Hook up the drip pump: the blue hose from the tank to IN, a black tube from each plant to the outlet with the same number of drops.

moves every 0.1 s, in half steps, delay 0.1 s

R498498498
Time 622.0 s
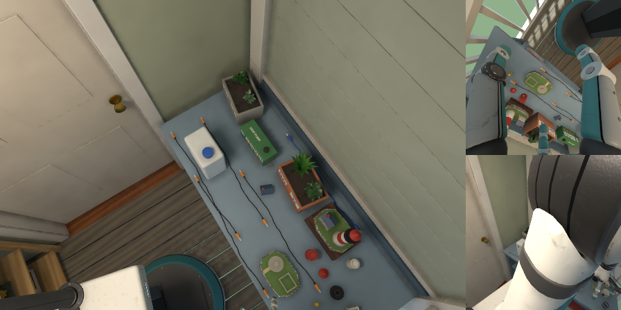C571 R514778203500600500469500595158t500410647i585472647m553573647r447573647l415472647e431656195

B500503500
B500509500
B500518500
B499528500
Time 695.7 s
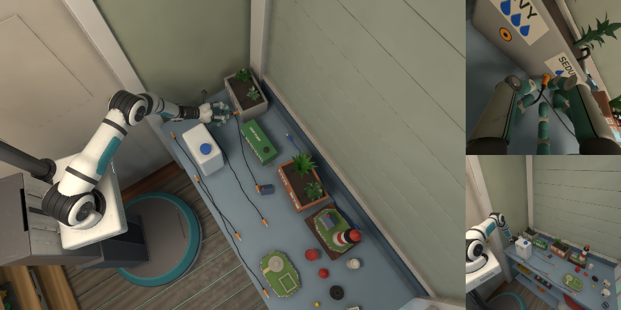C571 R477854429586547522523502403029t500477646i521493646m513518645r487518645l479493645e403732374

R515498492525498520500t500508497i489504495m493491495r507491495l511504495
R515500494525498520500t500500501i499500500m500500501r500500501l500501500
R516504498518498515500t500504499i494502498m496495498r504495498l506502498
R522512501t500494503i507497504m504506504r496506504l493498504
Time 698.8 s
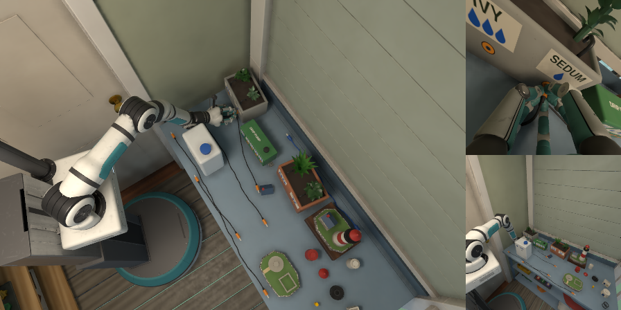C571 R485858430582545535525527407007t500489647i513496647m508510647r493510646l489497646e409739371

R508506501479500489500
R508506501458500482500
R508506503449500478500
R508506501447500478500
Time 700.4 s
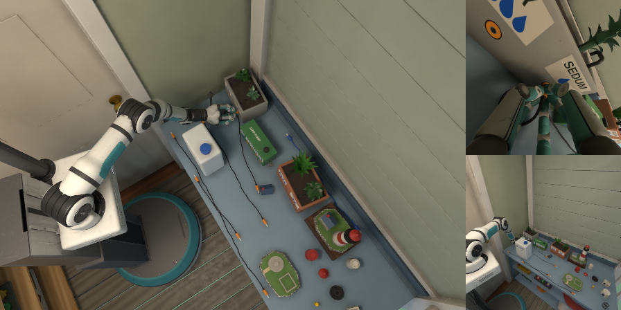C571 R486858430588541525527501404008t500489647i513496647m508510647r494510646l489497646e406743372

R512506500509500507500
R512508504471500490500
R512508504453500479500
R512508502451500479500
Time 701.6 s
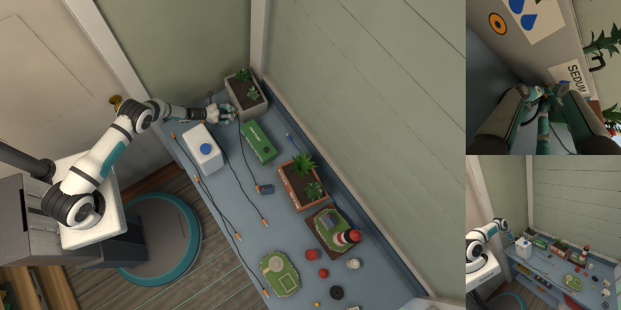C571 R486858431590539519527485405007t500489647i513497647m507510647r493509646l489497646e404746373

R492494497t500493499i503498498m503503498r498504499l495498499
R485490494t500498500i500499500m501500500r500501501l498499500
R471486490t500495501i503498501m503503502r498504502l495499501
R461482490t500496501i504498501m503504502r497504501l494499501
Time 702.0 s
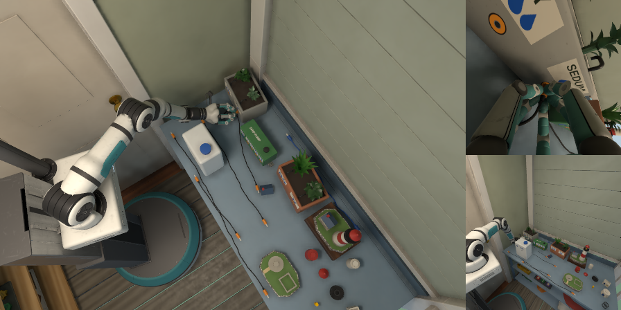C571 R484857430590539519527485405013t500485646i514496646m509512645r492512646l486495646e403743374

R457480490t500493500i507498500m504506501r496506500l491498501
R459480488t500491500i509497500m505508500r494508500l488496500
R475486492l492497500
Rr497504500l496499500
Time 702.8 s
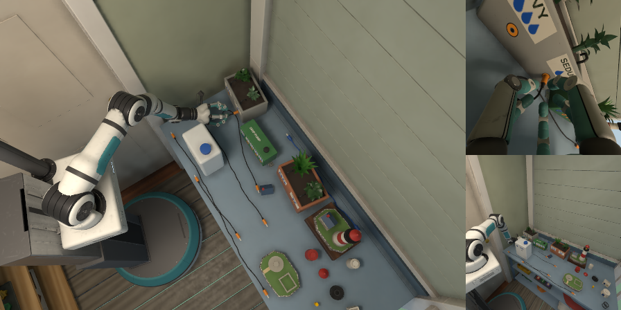C571 R475853428590539519527485405035t500475647i524492647m515521647r485521646l475492647e399737376

R487466494509508505500
R486466496523520509500
R490474497536532513500
R492478499544538515500
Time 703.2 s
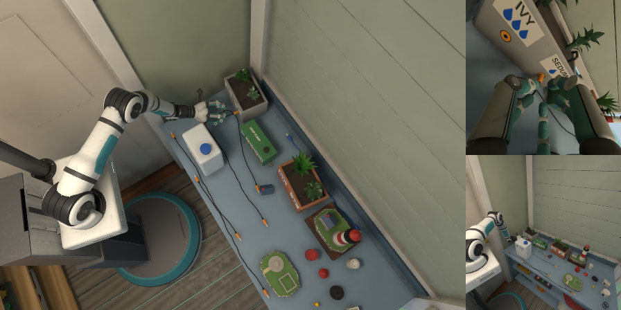C571 R473848428590541516520495402035t500475647i524492647m515521647r485521646l475492647e398731377

R492478499546542517500
R490478497546542517500
R490476497546542515500
R492476497547542513500
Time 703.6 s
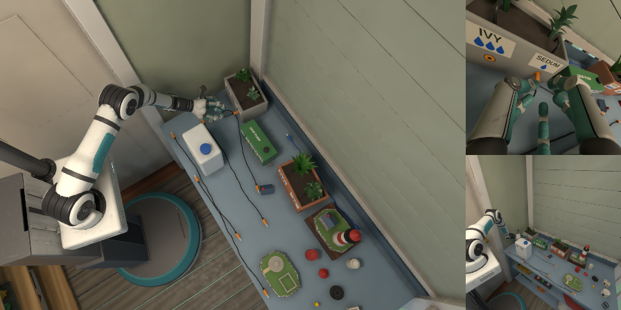C571 R471844427587548504488529405035t500475647i524492647m515521647r485521646l475492647e396726377

R492478497545544513500
R492478497545544513500
R492478497545544513500
R492478497543544512500
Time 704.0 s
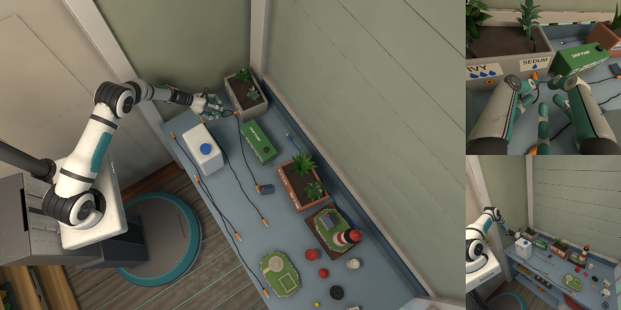C571 R469840427581558494453559434035t500475647i524492647m515521647r485521646l475492647e395719376

R492480497543546512500
R492478497543546512500
R490480497543546512500
R489480494541548512500
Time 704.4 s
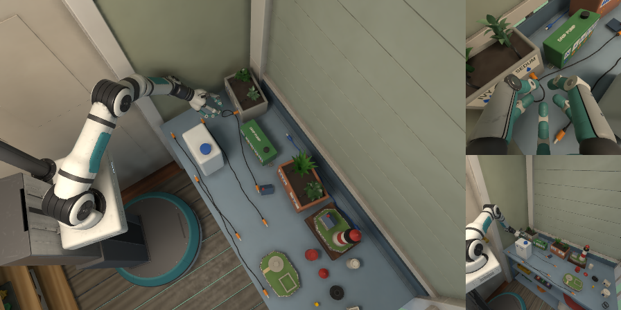C571 R467836427572568488431568476035t500475647i524492647m515521647r485521646l475492647e396714374

R489482494539550512500
R486482496539550512500
R485484494537550511500
R485488494536550513500
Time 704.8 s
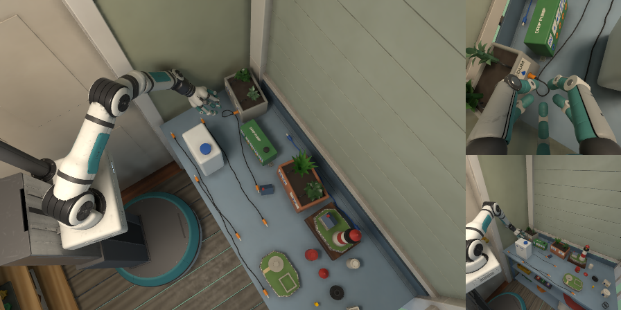C571 R464833426560578485425562525035t500475647i524492647m515521647r485521646l475492647e397709371

R483492493534552513500
R483496493532554513500
R483500491532554513500
R483504493531554513500
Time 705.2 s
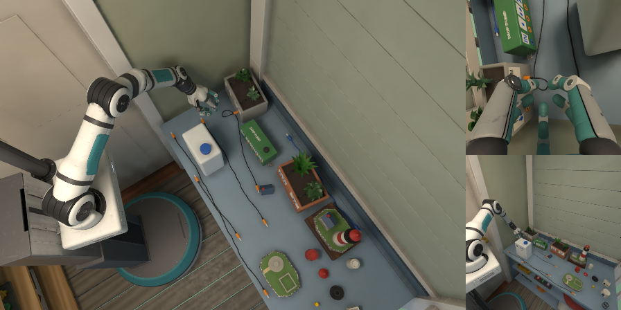C571 R460832425546587485439543567035t500475647i524492647m515521647r485521646l475492647e399705369

R485506494529554512500
R487510494526556514500
R489512492526556514500
R489512494524558514500
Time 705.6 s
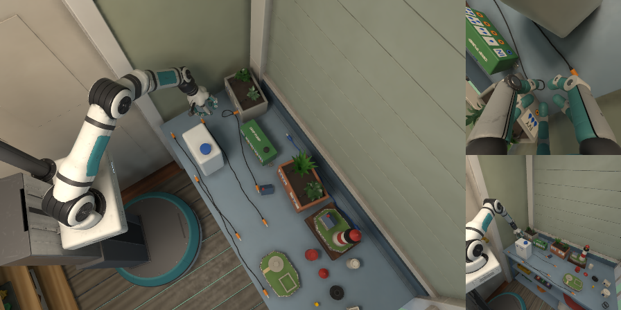C571 R457835425532594488471521593035t500475647i524492647m515521647r485521646l475492647e401705367

R491512495522558513500
R491514495522558513500
R491514495520558513500
R493514493518560515500
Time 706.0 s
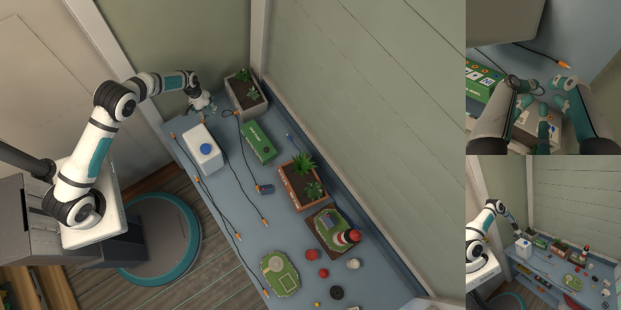C571 R454838424518598494514504599035t500475647i524492647m515521647r485521646l475492647e405705365

R495514495518560515500
R495514495516558514500
R493514495514560514500
R493516495514560516500
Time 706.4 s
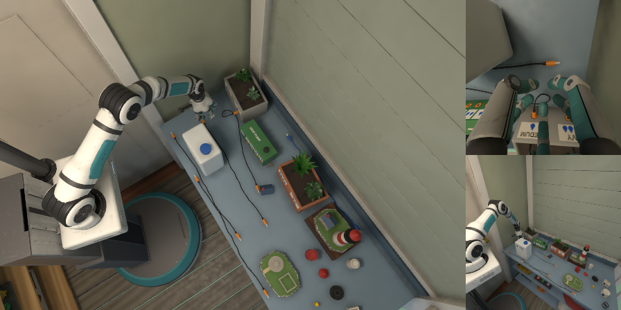C571 R453842424506600501557496582035t500475647i524492647m515521647r485521646l475492647e408707364

R495516495514560516500
R495516495512558516500
R495514495510556516500
R497512495508550513500
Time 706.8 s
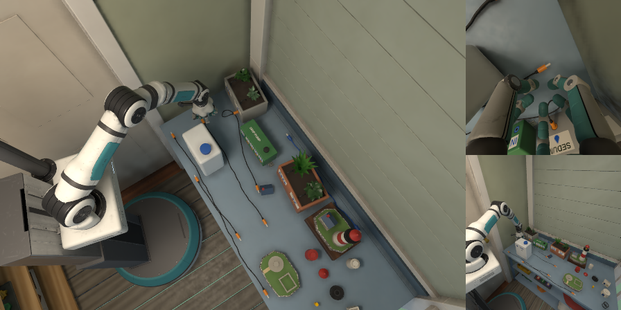C571 R452846424496600509588499548035t500475647i524492647m515521647r485521646l475492647e412709362

R497512495506542511500
R497520495503526508500
R499526496501510504500
R498518498500502502500
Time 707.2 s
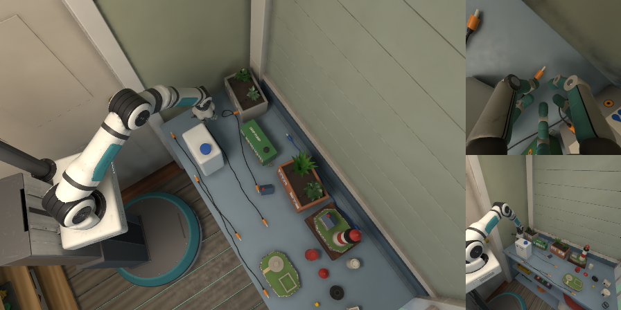C571 R451850423492599514597505524035t500475647i524492647m515521647r485521646l475492647e414712362

hold
hold
hold
hold
R486522496502502500500
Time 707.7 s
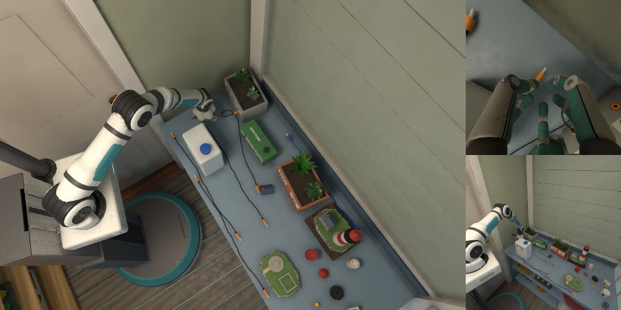C571 R451852423492599514597505523035t500475647i524492647m515521647r485521646l475492647e414713362

R475544494502506500500
R479548495
R492538497
R498528498
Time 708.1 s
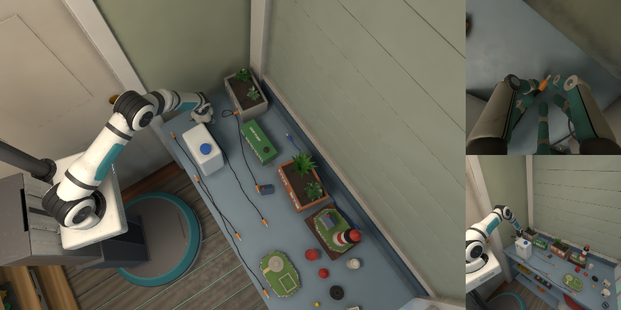C571 R447861423492599515598505521035t500475647i524492647m515521647r485521646l475492647e414719364

R500518498
R500508498
R498504498
R498504498
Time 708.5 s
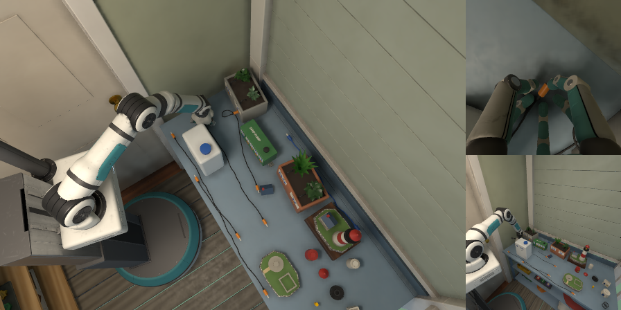C571 R448864423492599515598505521035t500475647i524492647m515521647r485521646l475492647e415722365

R499504496
R499504496
R499504496
R499504496i499501500
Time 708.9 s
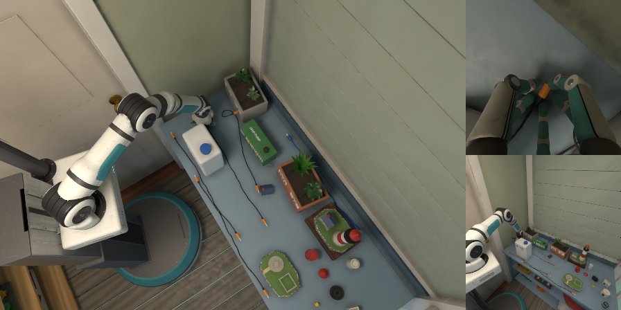C571 R448865423492599515598505521035t500475647i525491647m515521647r485521646l476492646e415722365

hold
hold
Ri498501500
hold
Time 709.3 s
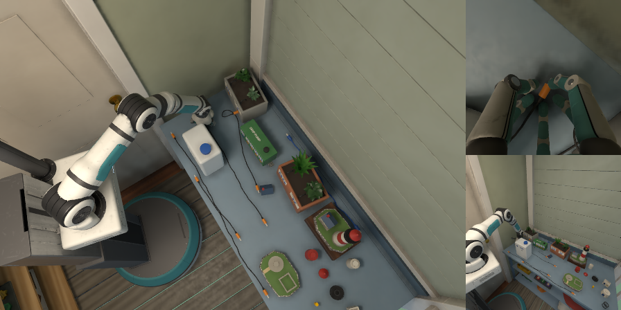C571 R448865423492599515598505521035t500475647i526492647m515521647r485520646l476492646e415722365

Rt500501500i499500500m499499500r500500501l500501501
Rt500505500m497496500r502497500l504502500
hold
Rt500505500m497496500r503496500l505502500
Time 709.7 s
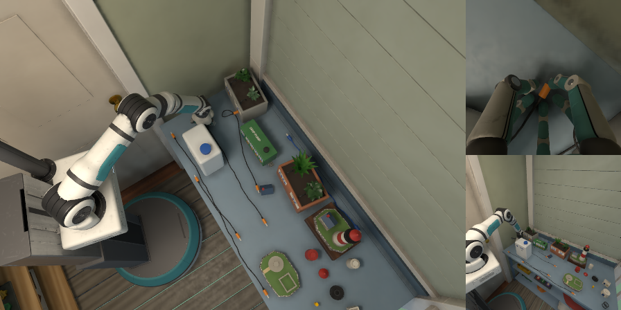C571 R448865423492599515598505521031t500477647i526492647m514519647r486519646l478492647e415722365

Rt500505500m497496500r503496500l504502500
Rt500505500m497496500l504501500
Rt500505500m497495500r502496501l504501501
Rt500505500m497495500r502496501l504501501
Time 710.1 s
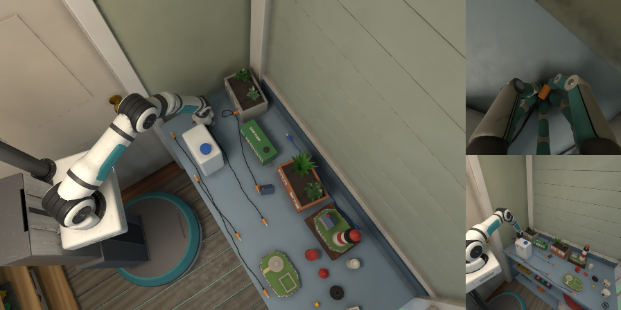C571 R448865423492599515598505521019t500483647i526492647m510515647r489515646l483494646e415723365

Rt500505500m497495500r502496501l504502501
Rt500501500m496495500r500499500l505502500
Rt500502498i497501499m498497498r502498498l503501498
Rt500503498i495501499m497497497r502496498l503502498
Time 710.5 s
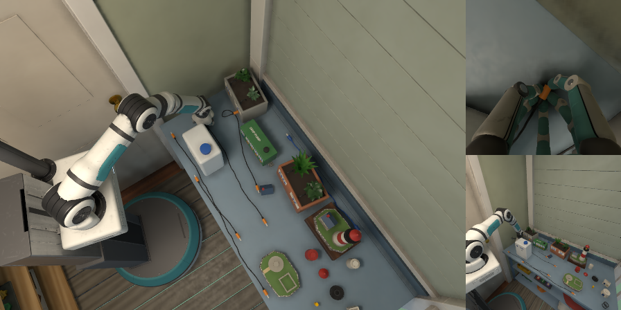C571 R448865423492599515598505521013t500485648i526492647m508511648r491513647l486495648e415722365

Ri496501498r502496498l502501498
Rl503501498
Rm498497498
Ri497501499
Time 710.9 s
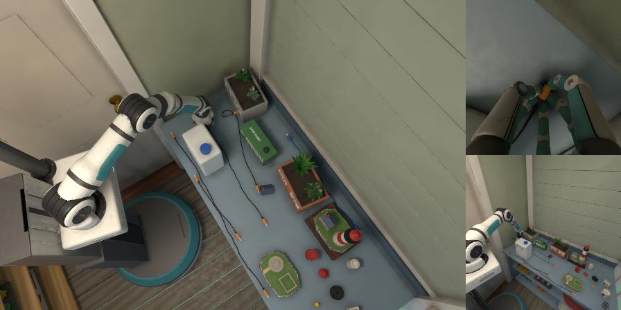C571 R448865423492599515598505521012t500486647i525492646m508511647r491512647l486495647e415723365

hold
Rt500504498i495502499m498495497r502496498l504502498
R496496497t500508496i490503496m494491494r505492495l509503495
R496490497t500512493i485505493m491487490r509487491l515505491
R498484498t500513493i484505492m490485489r510486490l516506490
R499480496t500510494i486504493m492488491r508489492l513505492
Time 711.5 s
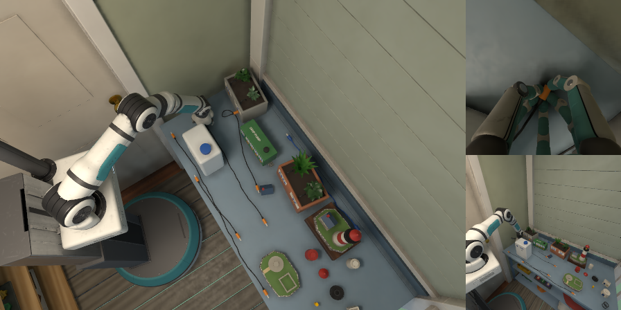C571 R448865423492599515598505521010t500487646i524492646m508511646r492511646l487495646e415721365

R501476496t500508495i489503495m494490493r506491494l510504494
R500474498
R498470498r505491495
R498470498
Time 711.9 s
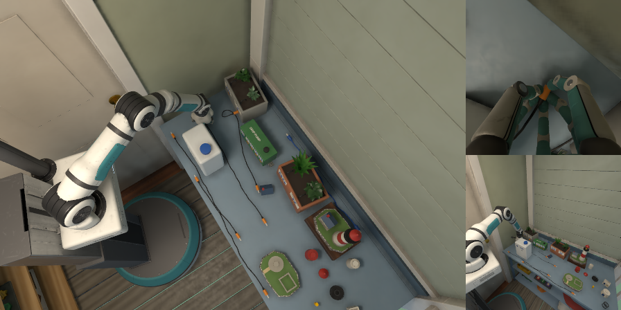C571 R448860423492599515598505521010t500487646i524492646m508511646r492511646l487495646e414717364

R498480498
hold
R498498498
hold
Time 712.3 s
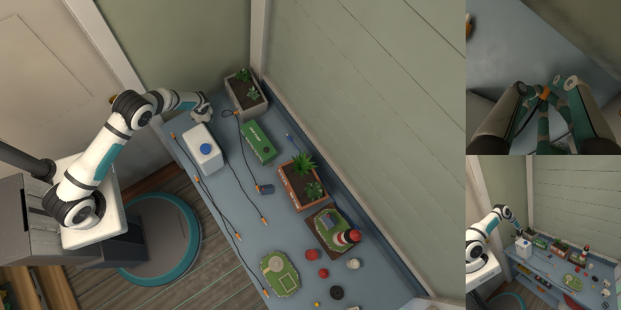C571 R448857423492599515598505521010t500487646i524492646m508511646r492511646l487495646e414715363

R498496498t500510495i487504494m493488492r507490493l512504493
R496486501504504501500t500513493i483506491m490485489r509486490l516505490
R495476509510512501500i482506490m489484488r510485489l517505489
R491478519518524505500t500513492
R486486526523538505500
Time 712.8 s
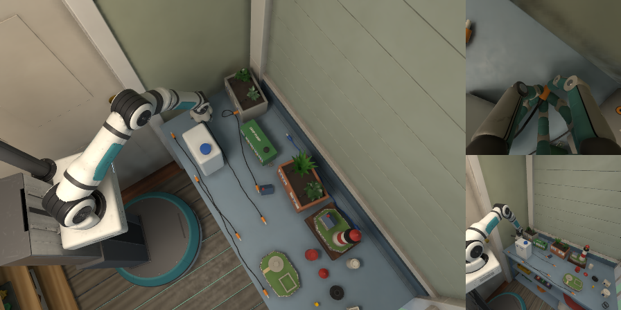C571 R447853425492598520599505515010t500487646i523493646m508510646r492511646l488495646e413711362

R483494534524546503500i482505491
R482496538522548501500l517506490
R486500542517552496500
R489502545511556494500t500514492i481506490m489483488l517506489
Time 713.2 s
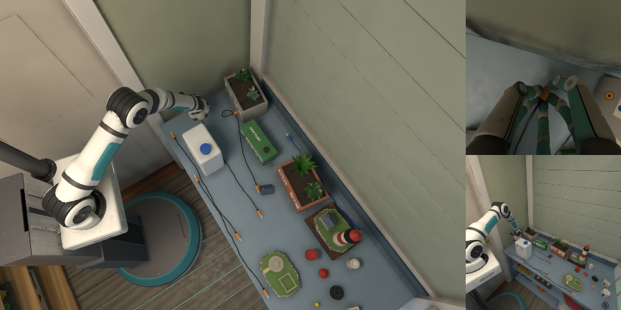C571 R444853433498593536599507486010t500487646i523493646m507510646r492511646l488495646e411710363

R497504546511556492500t500516491i479506489m488481486r511483488l520507487
R512502542513556492500t500517489i476507486m486479483r513481485l522507484
R525502534515558492500t500519488m485478481r513480484l523508483
R498500498500500500500i478507487m484479481r514480483l523509483
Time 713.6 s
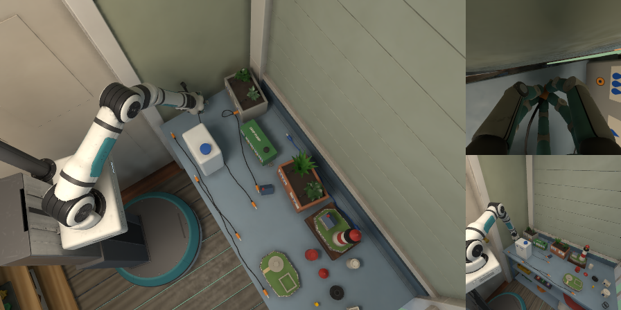C571 R446853443518589542586506449009t500487646i520493645m508510646r493510645l489495645e405713368

R487510480
hold
hold
hold
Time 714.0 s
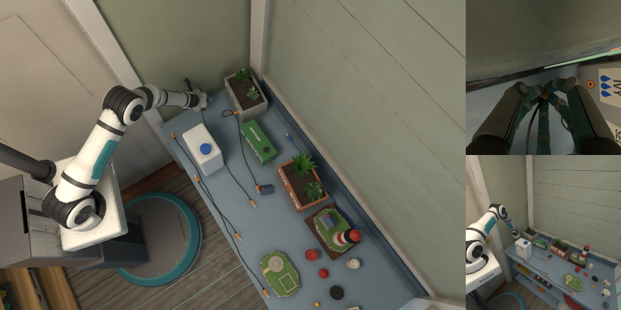C571 R449852447517587546585511448009t500488646i520494645m508510646r493510645l489495645e407715368

hold
R453528435
R445534421
R446536415
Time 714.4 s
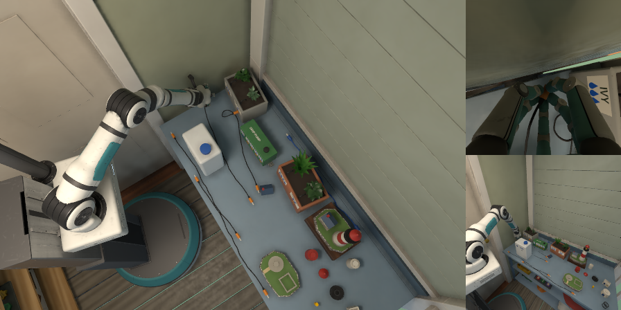C571 R452849451514585550585515450009t500488646i520494645m508510646r493510645l489495645e408717368

R448534414
R448534412
R446534409
hold
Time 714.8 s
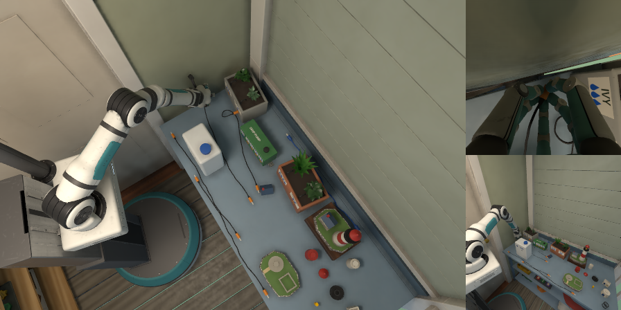C571 R452849452514585551585516450009t500488646i520494645m508510646r493510645l489495645e408716368

R439540404
R437542406
hold
Rt500517489i481506488m486481483r512482485l521508485
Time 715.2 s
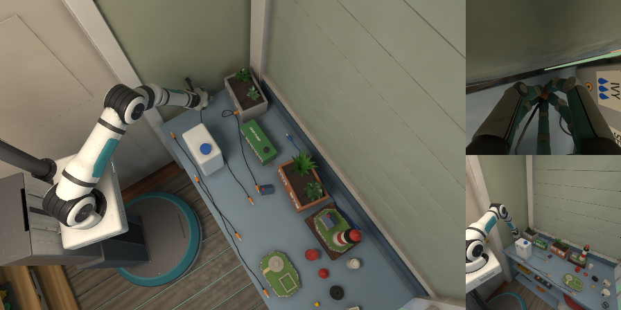C571 R447853445516588544585510449009t500488646i520494645m508510646r493510645l489495645e406713368

Rt500513492i486505492m489485488r509486489l516506489
Rr509486490
hold
hold
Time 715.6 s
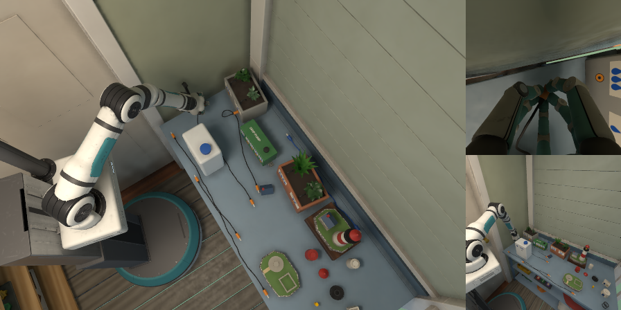C571 R445854440519590540585506447009t500487646i520494645m508510646r493510645l489495645e405712368

hold
hold
hold
R508494485
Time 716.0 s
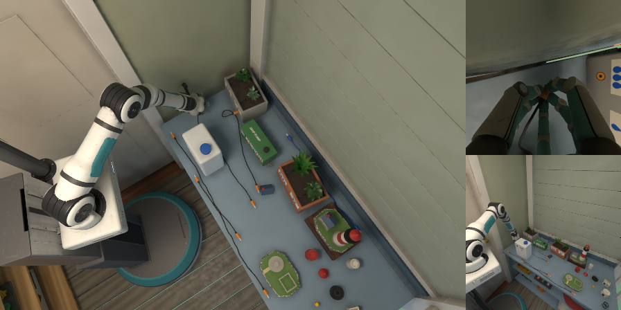C571 R445854440519590540585505447009t500487646i520494645m508510646r493510645l489495645e405712368

R522490475
R539482467
R548474464
R550470473
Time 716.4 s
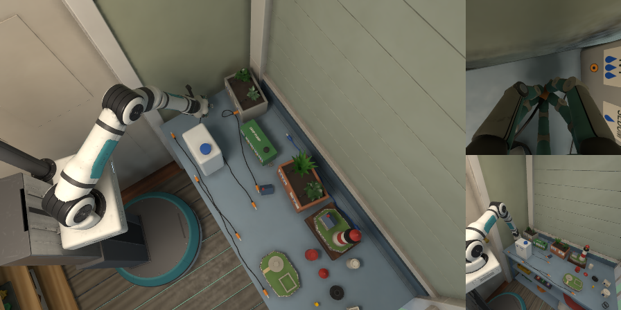C571 R453851434519590540585505447009t500487646i520494645m508510646r493510645l489495645e409709364

R545472482
R530480490
R511490494
hold
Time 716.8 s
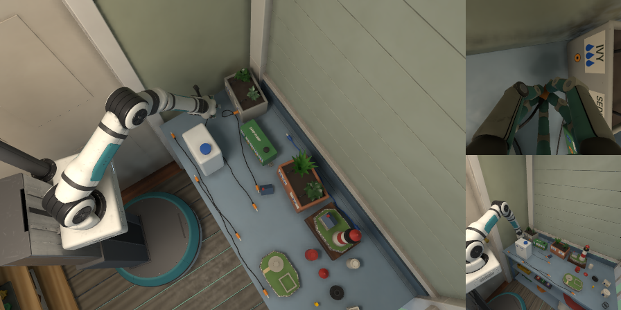C571 R461847432519590540585505447009t500487646i520494645m508510646r493510645l489495645e412707361

hold
hold
hold
R499498496
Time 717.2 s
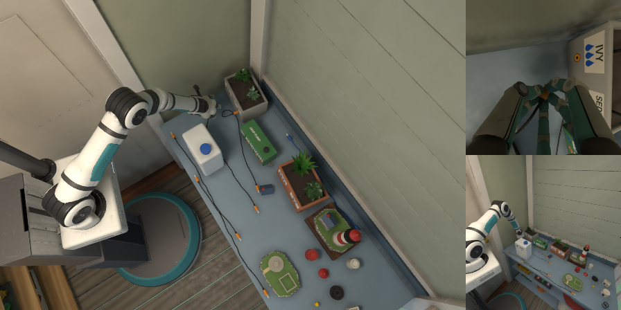C571 R460847432519590540585505447009t500487646i520494645m508510646r493510645l489495645e412707361

R499498494
hold
R499498496
hold
hold
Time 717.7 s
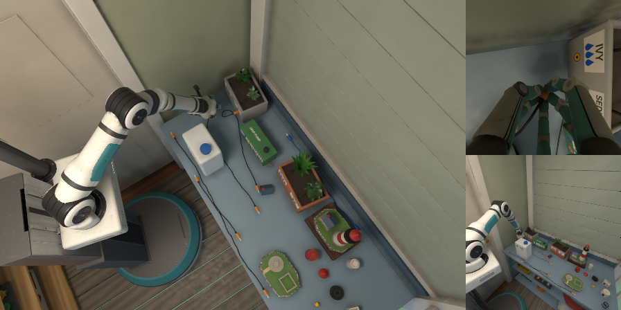C571 R461847432519590540585505447009t500487646i520494645m508510646r493510645l489495645e412707361

R504496499502508500500
R512492500504518499500
R520488505506524499500
R525486512508530497500
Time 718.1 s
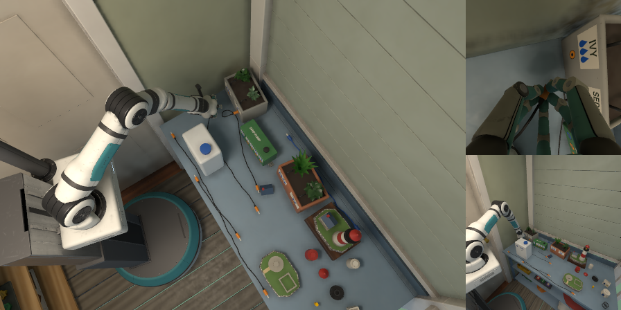C571 R463846433523589540580506440009t500487646i520494645m508510646r493510645l489495645e412707361

R536486531519550497500
R541488548529566498500t500514491i484504491m487484486r510485488l517507488
R520506545528558500500t500516490i482505489m486482484r512483486l520508486
R489524535526544502500t500518489i480506488m484480483r513481485l522509484
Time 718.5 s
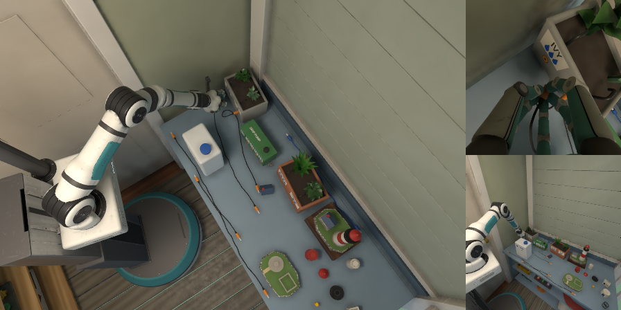C571 R471845442541581541548519414009t500487646i520493645m508510646r493510645l489495645e410713365

R473532530524538501500t500518488i478507487m484479482r514480484l523509483
R472534526526532504500
R473534522529528506500m484479481
R481528517529524508500t500514491i484505490m487483486r511484488l518507487
